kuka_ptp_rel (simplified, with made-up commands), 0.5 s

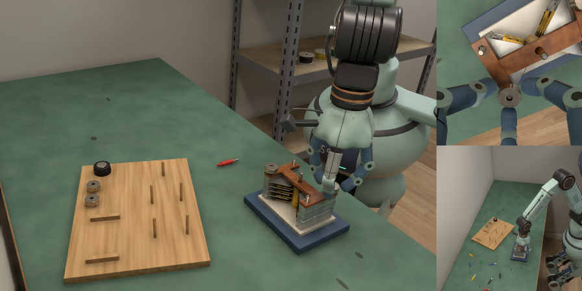R joints -26 14 114 -6 43 -170, 369 190 99, 0 0 -100, -93 -36 0, 31, tips 0 -23 146, 20 11 146, -20 11 147. Torso joints 223. Base. Camera 890 457 497, -59 -62 -52, -74 67 3

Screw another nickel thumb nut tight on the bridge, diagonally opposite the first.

PTP_REL {A1 -0.04, A2 0.19, A3 -0.13, A4 -0.11, A5 0.16, A6 13.67}
GRIP(18.0)
SET_thumb({thumb_x 0.0, thumb_y 9.0, thumb_z 0.1})
SET_index({index_x -6.8, index_y -3.5, index_z 0.1})
SET_middle({middle_x 3.2, middle_y -0.9, middle_z 0.3})
